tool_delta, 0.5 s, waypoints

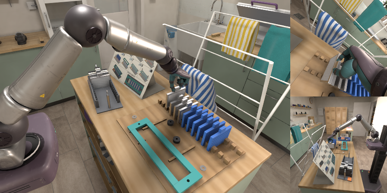R 159 496 750, 0 100 0, 85 0 53, 14, tips 15 25 124, 15 64 126, 6 44 68, -9 40 61, -21 39 54. Base. Camera 639, 0 59 81, 100 0 0

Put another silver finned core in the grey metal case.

R555460404500500503486t501519495i503481494m500500495r500501497l500500498 B500500500
